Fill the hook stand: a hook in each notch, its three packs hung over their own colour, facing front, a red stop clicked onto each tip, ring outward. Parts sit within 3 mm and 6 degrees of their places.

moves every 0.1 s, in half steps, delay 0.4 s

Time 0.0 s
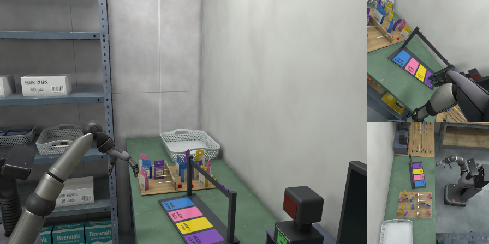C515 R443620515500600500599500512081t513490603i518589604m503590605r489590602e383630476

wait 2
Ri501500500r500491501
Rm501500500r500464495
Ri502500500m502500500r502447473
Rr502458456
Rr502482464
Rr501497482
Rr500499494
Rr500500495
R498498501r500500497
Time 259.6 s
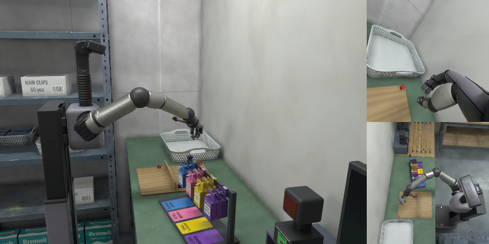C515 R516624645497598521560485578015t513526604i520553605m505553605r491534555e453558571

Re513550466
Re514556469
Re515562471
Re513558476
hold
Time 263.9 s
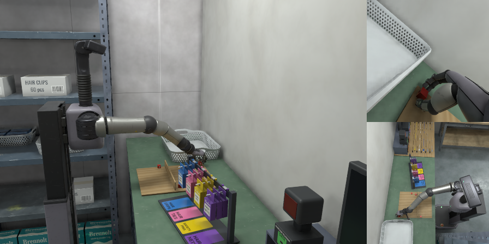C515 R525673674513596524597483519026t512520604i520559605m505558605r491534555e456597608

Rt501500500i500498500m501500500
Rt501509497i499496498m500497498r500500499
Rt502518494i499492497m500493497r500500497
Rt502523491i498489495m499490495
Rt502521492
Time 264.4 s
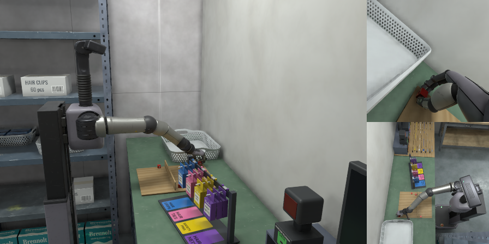C515 R525673674513596524597483519016t512524605i520552606m505552606r491534555e456597608

R498486501t502521492i498488496m499490496r500500498
R498466501r500500498
R497436497r500500498
R495406491r500500498
R483394466500508500500e510396452
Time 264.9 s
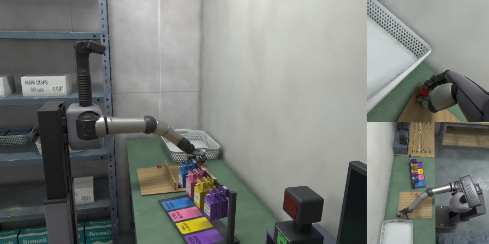C515 R525673674512596524597483519013t513526604i519551605m505552604r491534553e456597608

R467402427500520500500r500501498
R449426389502536499500
R435450362502552499500
R428468347502566499500r500501498
R425476340502572499500
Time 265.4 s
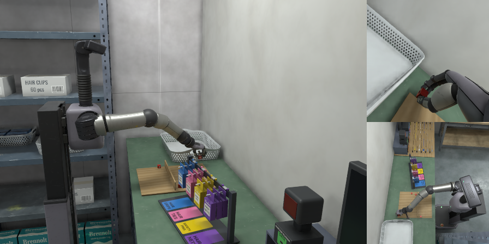C515 R524659672513596523597483517013t513526604i520551606m505551605r491534550e458581602

R427480337500576500500
R426482335500576500500
R428484335500578500500
R426484335500578500500e481466430
R428484337500578500500
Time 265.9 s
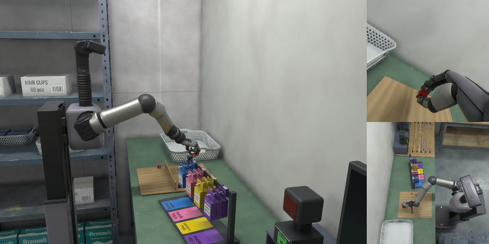C515 R513651647521596519597482484013t512526604i520551606m505551605r491536547e456566589

R428484337500578500500
R428484337500576500500
R428484337498572501500e469480413
R438482333498560501500e458482396
R454480330498540501500e441484379
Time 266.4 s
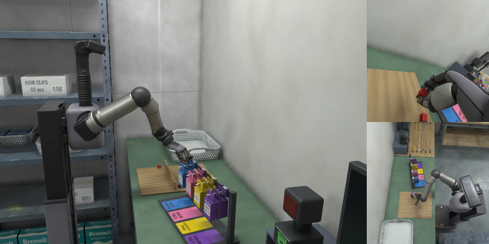C515 R500647614528596508576483438013t512526604i520551606m505551605r491536547e452557575

R478480327498524501500e425488370
R504480328
R529480332
R547478334
R559476334
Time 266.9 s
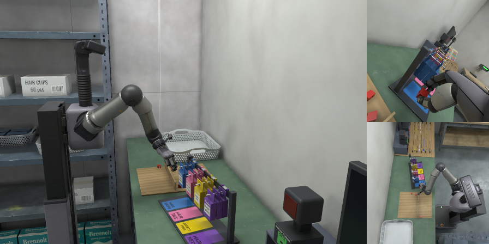C515 R487643581529596495542483411013t512526604i520551606m505551605r491536547e445552556

R563476333e437514438
R565476332498500501500e455512457
R565476332e480494492
R564474335e510476528
R563472339e525482534
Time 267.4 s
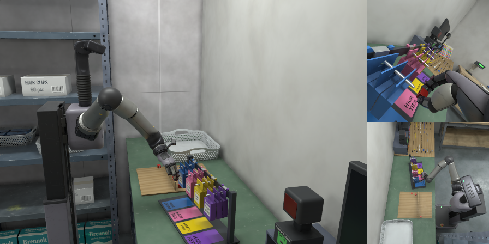C515 R493639547528596494538483409013t512526604i520551606m505551605r491536547e428552535

R562470352
R556472372
R547478400
R539484437
R532490470499500498500
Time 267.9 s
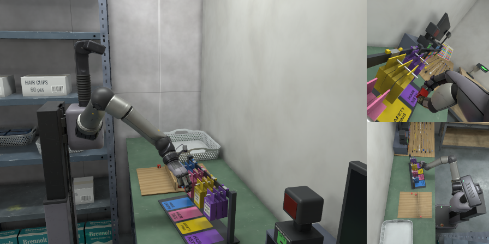C515 R507635511527596494538484409013t512526604i520551606m505551605r491536547e426551533

R523492492
R515496499
R507498502
hold
hold
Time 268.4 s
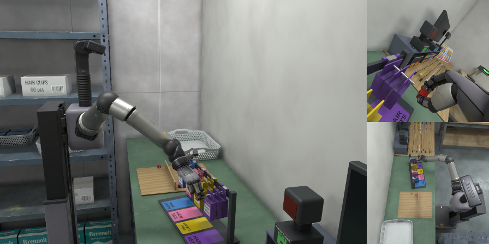C515 R515632495528596494538483409013t512526604i520551606m505551605r491536547e430555532

hold
hold
hold
hold
R499496503
hold
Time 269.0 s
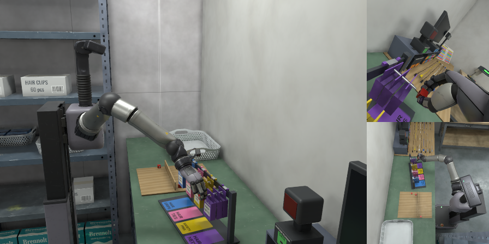C515 R517632495528596494538483409013t512526604i520551606m505551605r491536547e431556533

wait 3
R501496504505502502500
R505494507511504502500
R510494509511504502500
R510496511
R512496510
R512498509
R513496508
R513498508
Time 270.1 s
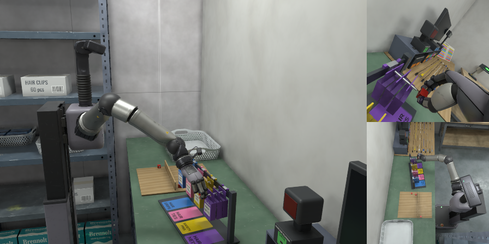C515 R518631496527596498537488408013t512526604i520551606m505551605r491536547e431557532

R513498508
R512498509
R509496507
R506498506
R504498505
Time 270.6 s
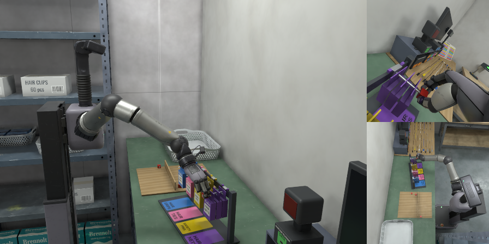C515 R520631497527596499536489408013t512526604i520551606m505551605r491536547e433558533

R499498503
R496498501
R494498500
hold
R494498502
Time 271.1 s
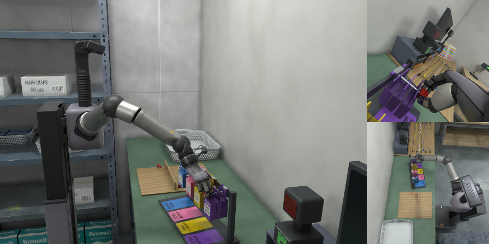C515 R522631498527596498536488407013t512526604i520551606m505551605r491536547e434559534

hold
hold
hold
hold
R496496501t501514495i499492497m500494497
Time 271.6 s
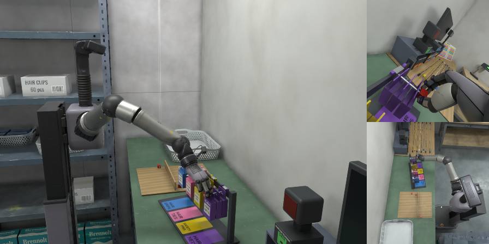C515 R522631498527596499536488408013t513526604i520551606m505551605r491536547e434558534

R496494499t500503499i500498499m500499499
R493488498t500499500i500501500m500501500
R491480499t500498500i500502500m500502500
R491464503t500497500i499503500m500503500
R492446518t500496500i500507500m500505500r500500501
R491442552501500502500i500506500r500499504e479466512
R490444591499498504500i500503500m500503500r500499505e482454526
R489450627501496508500r500499505e486448539
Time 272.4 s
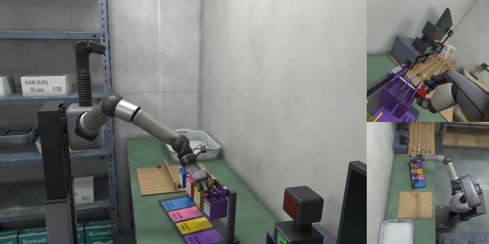C515 R521629497527596499536488408018t513523604i520553606m505553605r491536547e433558533

R486452650500494511500r500499504e491444552
R484454661500492513500m501501500r500499504e493448558
R483456666500490513500e497454563
R482464668501490515500e502460565
R482472668501490515500e509468567
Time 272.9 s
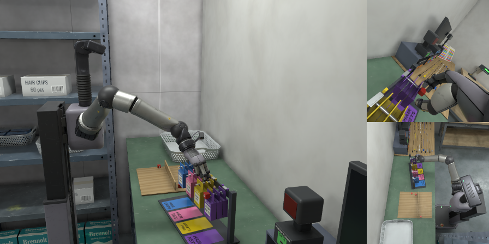C515 R519619512525597499538490408026t513520604i520559606m505558605r491534552e429550537

R483488670501490515500e518476572
R483504670501490515500e525484576
R483520670501492515500e534492581
R483530670499492515500e539500584
R482536668498492513500e540510588
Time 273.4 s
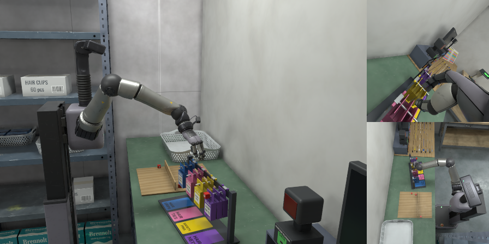C515 R516612545516599500544493411027t513520604i520559606m506559605r491533555e429541550

R483542666498490513500e541518591
R483562653500490513500e545530590
R484588633500492513500e550542586
R488620596e554556574
R491644558500496506500e556566561
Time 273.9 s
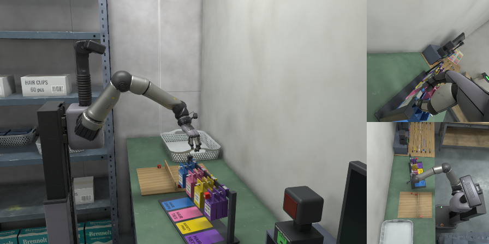C515 R512617581506600500550497414027t513520604i520559606m506559605r491533555e437540570

R495656527e556576550
R495654510e552578543
R497638503e544576535
R497616503e534568530
R496586501e525554521
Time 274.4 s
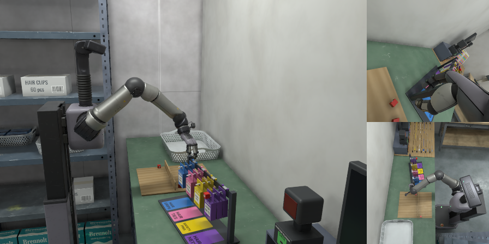C515 R510637600500600500554500416027t513520604i520559606m506559605r491533555e446548583

R496560501
R498536501
R498522501
R498510501
hold
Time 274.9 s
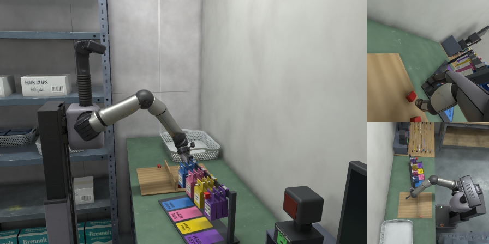C515 R510663600499600500554501416027t513520604i520559606m506559605r491533555e455564591

hold
hold
R500504500499506498500
R501512497499512498500
R501526497499512498500
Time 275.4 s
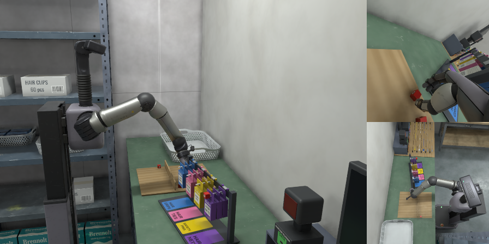C515 R510666600499600500554501416027t513520604i520559606m506559605r491533555e456566591

R500536500
R498536501
R498530501
R498518501
hold
hold
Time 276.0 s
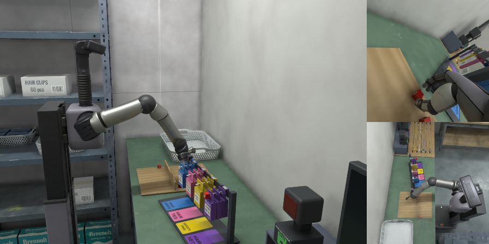C515 R511671600500600500549500413027t513520604i520559606m506559605r491533555e457570593

hold
hold
Rt500504500i500494499m500496500
hold
Rt500504500i500495500m500496500
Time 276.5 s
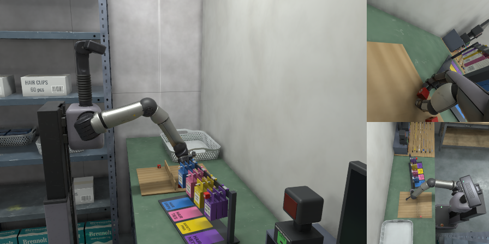C515 R511674600500600500549500413027t513520604i520559606m506559605r491533555e458572594

Rt500504500i500496500m500496500
Ri500496500m500496500
Rt500499500i501500500m500496500
Rt500503499i500499499m500499499
Rt501513496i499495498m499496498r500501498
Rt502521493i498491497m499493497r501500497
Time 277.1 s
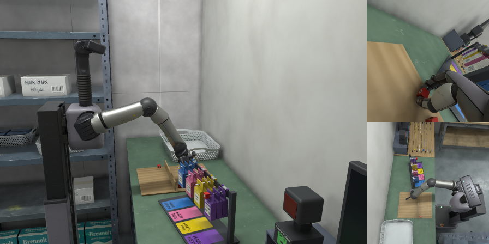C515 R511674600500600500549500413017t513524604i520552605m506553605r491533555e458572594

Rt502522492i498489497m499491496
R498486501i498489496r500500498
R498464501i498488496m500490496r500500498
R498428501r500500498e484448480
R498386501r500500498e473422467
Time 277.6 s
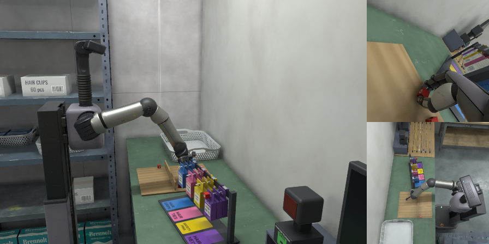C515 R511674600500600500549500413013t513526604i520552605m505552605r492534553e458572594

R498352501e462404459
R496330501r500500498e450398456
R494330496500488500500e442400451
R491344488500464500500e435406436
R489370476500438500500r500501499e432414416
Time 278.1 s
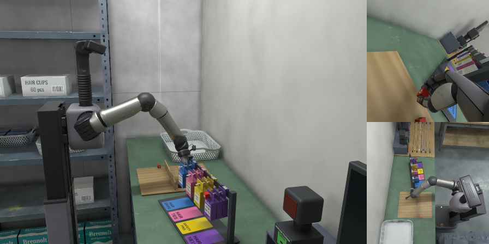C515 R511662600500600500549500413013t513526604i519551605m506552605r492534550e456566592

R487394464498416501500e428430394
R485418452498404501500e429448375
R484434444498396501500e430470357
R481448437498394501500t501520493r500501499e429494343
R479458431498394501500e429524332
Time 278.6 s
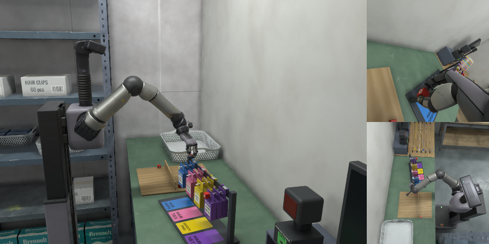C515 R510629597501600500571500429013t513526604i519551605m506552605r492535548e442543576

R477466425500394500500e431556325
R477470423500394500500e435590326
R479474423499394498500e445624335
R479480423499392496500e459656355
R479488423499392496500e475678384
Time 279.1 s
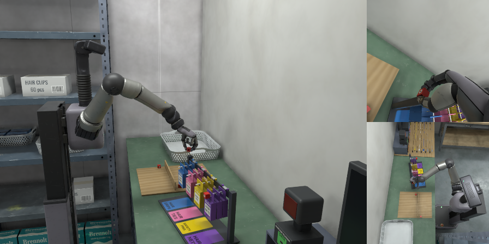C515 R506619583500600500600500493013t512526604i519551605m506552605r492536547e427542545

R478496421499390498500e490670421
R478506416497390499500e501628457
R477512413497392499500e509572484
R476518415499392498500
R477522419499392498500
